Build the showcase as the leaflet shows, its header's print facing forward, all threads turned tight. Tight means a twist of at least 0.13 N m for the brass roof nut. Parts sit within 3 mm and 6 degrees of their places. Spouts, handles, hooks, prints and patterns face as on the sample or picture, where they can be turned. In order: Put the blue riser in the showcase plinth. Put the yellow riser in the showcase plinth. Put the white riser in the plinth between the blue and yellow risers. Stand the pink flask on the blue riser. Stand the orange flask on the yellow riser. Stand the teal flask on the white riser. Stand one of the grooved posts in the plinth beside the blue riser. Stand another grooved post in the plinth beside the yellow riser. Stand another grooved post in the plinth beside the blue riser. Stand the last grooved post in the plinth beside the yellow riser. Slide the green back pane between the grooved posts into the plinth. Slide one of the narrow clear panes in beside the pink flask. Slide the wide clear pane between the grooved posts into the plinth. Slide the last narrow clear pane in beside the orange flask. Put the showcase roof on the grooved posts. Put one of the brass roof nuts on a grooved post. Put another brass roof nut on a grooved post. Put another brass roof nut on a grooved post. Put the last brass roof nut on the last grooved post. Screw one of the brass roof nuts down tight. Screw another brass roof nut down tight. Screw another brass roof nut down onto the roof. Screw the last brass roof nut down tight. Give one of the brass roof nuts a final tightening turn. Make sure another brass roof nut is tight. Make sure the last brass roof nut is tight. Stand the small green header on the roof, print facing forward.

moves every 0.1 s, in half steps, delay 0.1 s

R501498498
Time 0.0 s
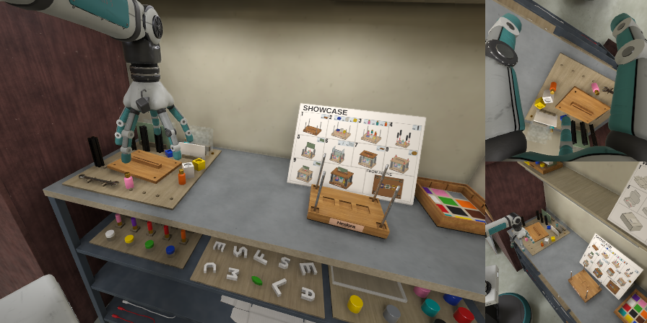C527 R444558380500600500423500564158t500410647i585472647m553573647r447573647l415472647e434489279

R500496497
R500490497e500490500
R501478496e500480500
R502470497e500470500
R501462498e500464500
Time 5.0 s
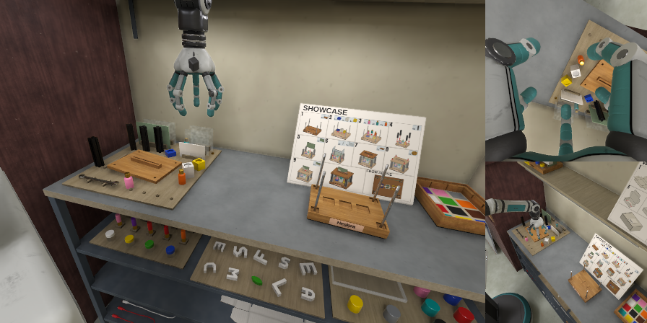C527 R467544411500600499430500571096t500438647i551483647m531543647r469543647l449483647e445443319

R543576546503504500500t500509500i489504500m493490500r507490500l511504500
R539564538503504500500t500510500i494502500m497495500r503495500l506502500
R530544524t500510500i494502500m497495500r503495500l506502500
R522524511t500511500m498497500r502497500
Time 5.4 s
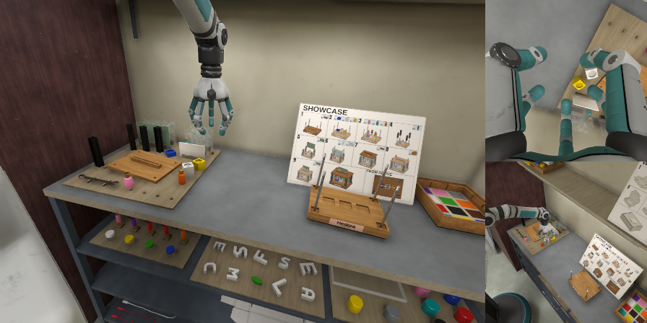C527 R476561422500600500432500574071t500450647i539487647m524533647r476533647l461487647e451456332

R510506503t500506500
R502500497500502500500t500506500
R500498497t500503499i496501499m497496499r503496499l504501499
R500498497500500500500t500506498i491503497m494493497r506493497l509503497
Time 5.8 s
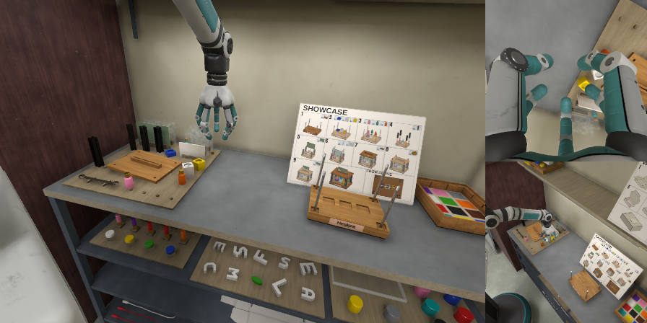C527 R479565423500600500433500574060t500460647i536489647m522530647r478530647l464489647e452459334

Rt500502500i500500499m500500499r500500499l500500499
Ri502499501m502502501r498502501l498499501 B505501507
B513503518
Ri502499501l498499501 B522505531
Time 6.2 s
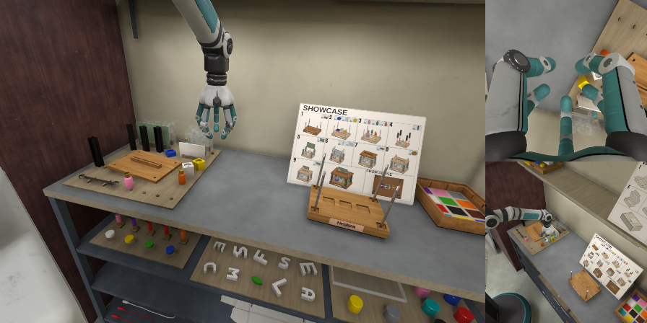C527 R478565424500600500433500574054t500464647i533489646m520528646r480528646l467489646e452459335

B530507541
Rm500501500r500501500 B537509550
B542510557
B544511561
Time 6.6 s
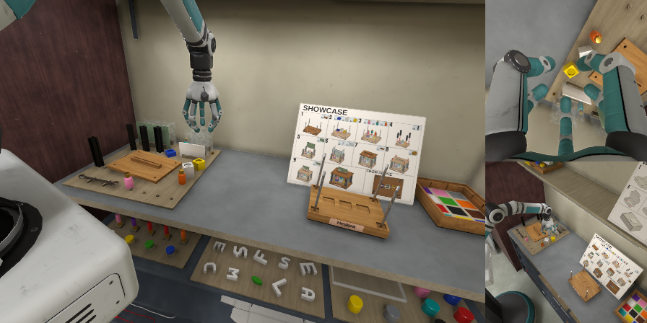C527 R463565441500600500424500566056t500463647i534489647m521529647r479529647l466489647e448459350

B544512562
B542511559
B539510554
B534508547
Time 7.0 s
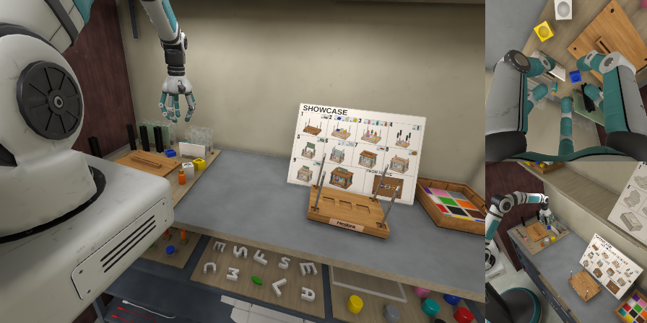C527 R436565464500600500414500551057t500463647i534489647m521530647r479530647l465489647e438459371

B527507538
B518504526
B509502514
hold
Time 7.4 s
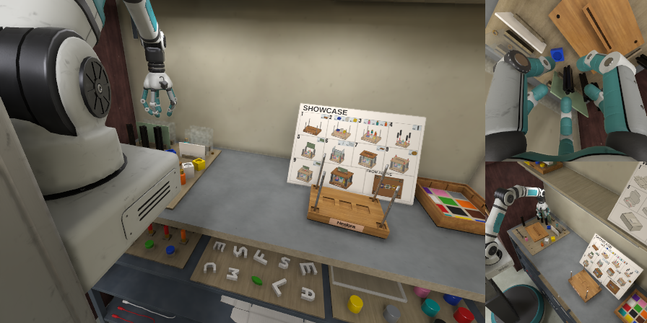C527 R418565475500600500409500541057t500463647i535489647m521530647r479530647l465489647e430458383

hold
hold
hold
hold
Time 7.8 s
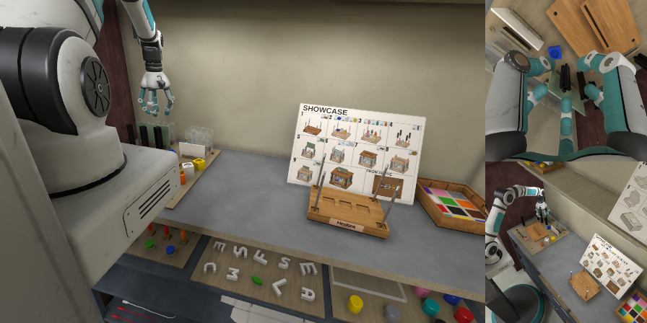C527 R416565475500600500408500539057t500463647i535489647m521530647r479530647l465489647e430459383

hold
hold
R502498497
R503506502
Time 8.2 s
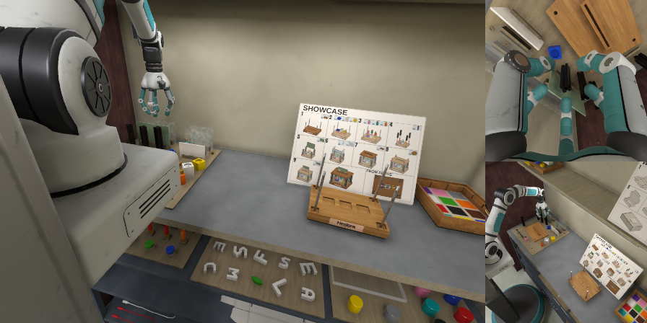C527 R416565475500600500408500539057t500463647i535489647m521530647r479530647l465489647e430459384

R507514510500502500500
R514528522
R517542532500504500500
R519550536
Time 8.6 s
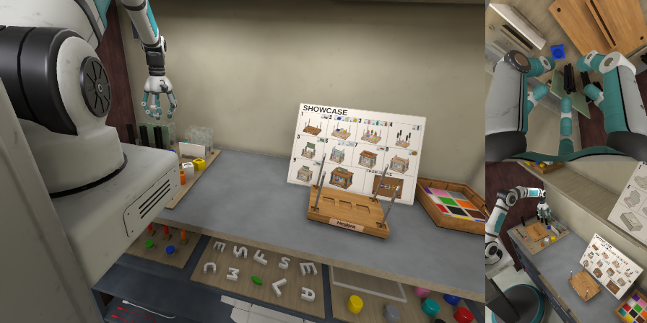C527 R418570479500600500409500540057t500463647i535489647m521530647r479530647l465489647e430463387

R518548530502504501500
R511536515
R505522503
R501510498
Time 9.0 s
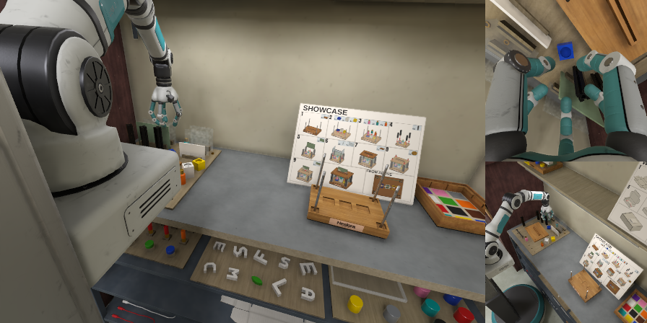C527 R420579485499600500410500543057t500463647i535489647m521530647r479530647l465489647e431472393

hold
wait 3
R501496496
R502494494
hold
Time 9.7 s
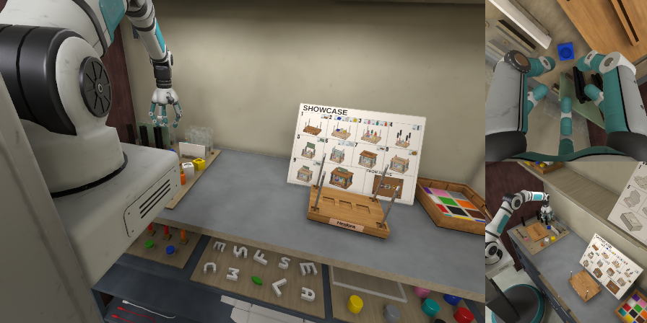C527 R420581485500600500410500543057t500463647i535489647m521530647r479530647l465489647e431473393

hold
R502498497
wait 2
R501510498500498500500
R500528497
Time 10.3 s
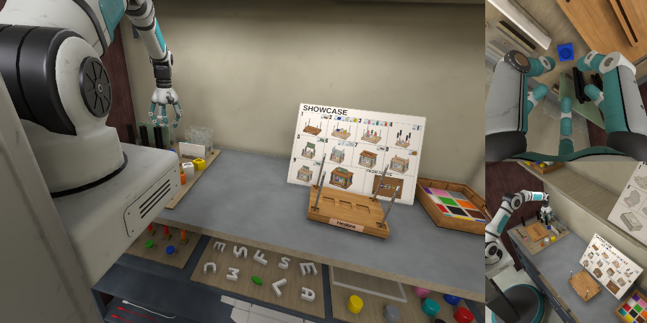C527 R420580485500600500410500543057t500463647i535489647m521530647r479530647l465489647e431473393

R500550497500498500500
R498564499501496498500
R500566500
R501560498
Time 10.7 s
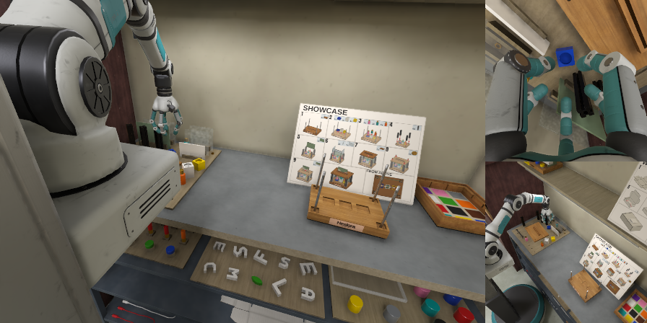C527 R420591485500600500409500541057t500463647i535489647m521530647r479530647l465489647e430478396

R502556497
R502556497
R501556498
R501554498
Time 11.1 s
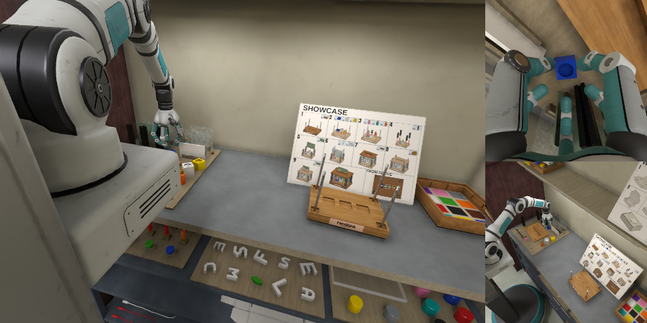C527 R420602485500600500408500540057t500463647i535489647m521530647r479530647l465489647e430487399

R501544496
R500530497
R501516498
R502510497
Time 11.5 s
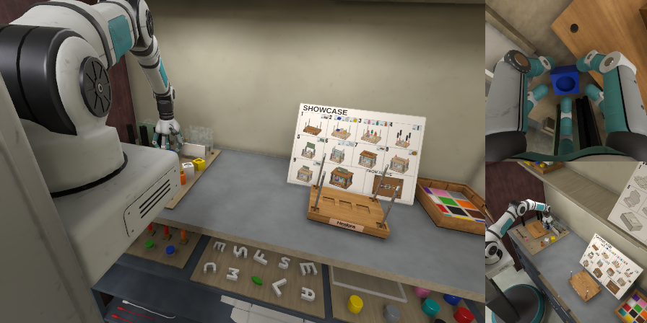C527 R420613485500600500408500540057t500463647i533489646m521530647r479530647l465489647e430493401

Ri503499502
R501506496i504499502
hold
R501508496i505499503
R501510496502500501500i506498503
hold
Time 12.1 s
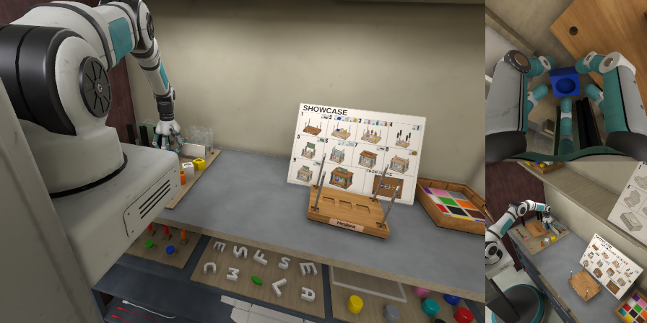C527 R420614485500600500408500540057t500463647i532489645m521530647r479530647l465489647e430494401

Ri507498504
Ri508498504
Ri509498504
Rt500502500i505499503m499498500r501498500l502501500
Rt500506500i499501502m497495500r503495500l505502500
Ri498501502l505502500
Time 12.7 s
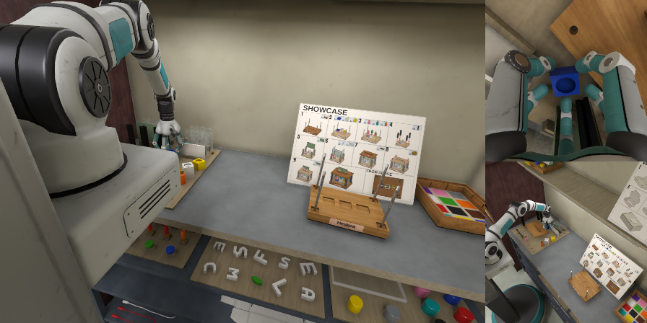C527 R420614485499600499408500540055t500464647i532489645m521529647r479529647l466489647e430495401

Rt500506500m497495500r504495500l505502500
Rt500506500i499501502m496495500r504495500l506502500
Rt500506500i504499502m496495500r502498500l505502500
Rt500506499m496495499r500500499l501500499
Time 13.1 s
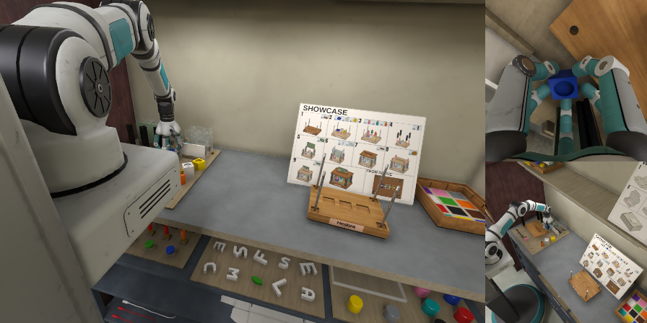C527 R420615485500600500408500540041t500472647i526491645m517523647r482525648l472491647e430495401

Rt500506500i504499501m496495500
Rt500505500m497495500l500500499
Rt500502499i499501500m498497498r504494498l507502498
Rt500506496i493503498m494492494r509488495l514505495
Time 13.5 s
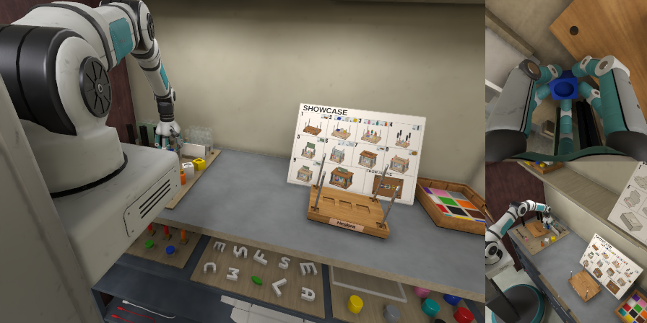C527 R420615485500600500408500540036t500477647i526491645m514519648r481526647l471491647e430495401

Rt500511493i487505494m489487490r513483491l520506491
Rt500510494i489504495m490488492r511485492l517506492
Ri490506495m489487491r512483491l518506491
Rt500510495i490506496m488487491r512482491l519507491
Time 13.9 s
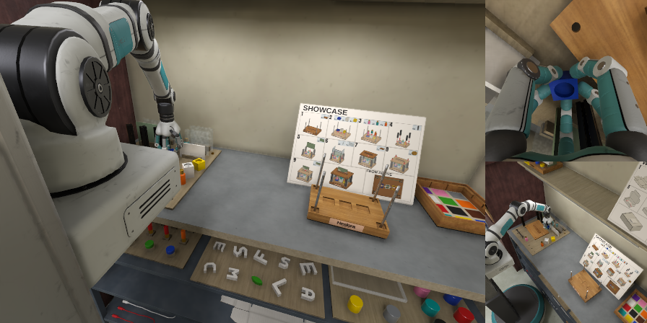C527 R420615485500600500408500540034t500478645i522491644m514518646r483524647l473491646e430495401

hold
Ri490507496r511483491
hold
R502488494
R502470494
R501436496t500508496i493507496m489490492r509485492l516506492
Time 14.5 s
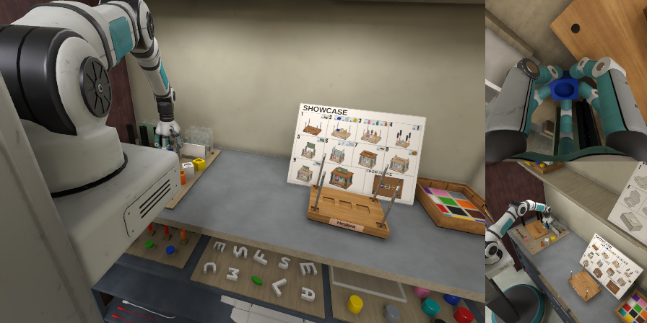C527 R420614485500600500408500540033t500478645i522491644m514518646r483524647l473491646e430494401

R503406495t500506497i496506497m491492494r508487494l513505494
R523392485500504500500t500507497i495506497m490491494l514506494
R551398470500510500500r510485493
R580420454500514500500
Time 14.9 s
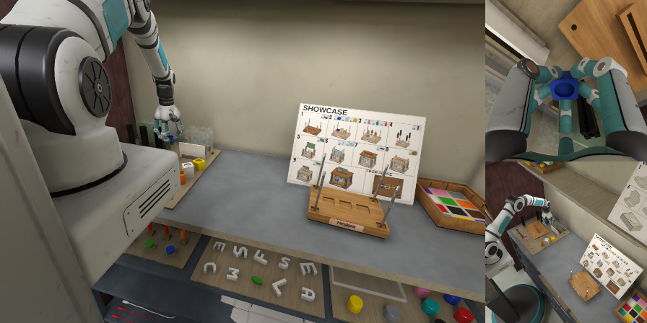C527 R423594483500600501409500542034t500478646i523491644m514519646r482524647l473491646e431480397

R600444443500518500500t500508496i493507496m489489492r511484491l516507492
R610462439500520500500t500507496i494506497m490490493r510485492l514506493
R611470437498520499500t500506497i495506498m491491494r509486493l513506494
R611478437498520499500
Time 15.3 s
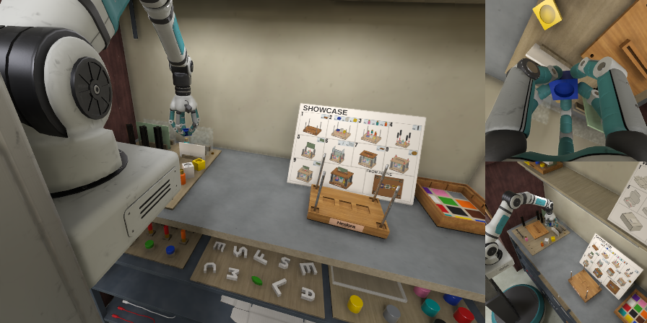C527 R445583471500600501416499554034t500478645i523492644m514519646r482524647l473491646e441463388

R611482437500520500500
R613486436500520500500t500507497i493506497m489490493r511484492l515507493
R613488436500520500500t500506497i495506497m491491494r510486493l513507494
R613490436500520500500t500507497i494506496m489489493r511484492l515507493
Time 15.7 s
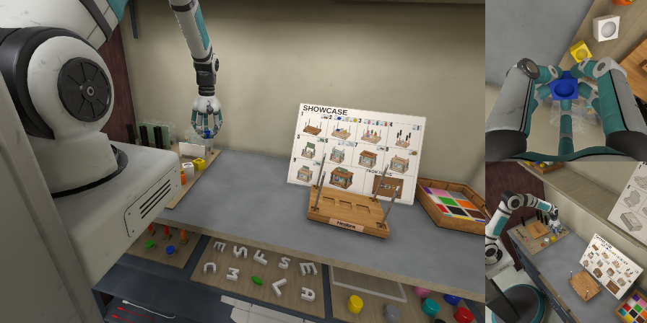C527 R469580458500600501425499566034t500478646i523492645m514519646r482524647l473491646e452454379

R613492436498520499500t500506497i496506497m491491493r510486492l513507494
R613490436498520499500i495506497m490490493r510485492l514507493
R614490437501520498500i496506498m490491494l513507494
R614490437501520498500t500507497i494506497m489490493r511484492l515507493
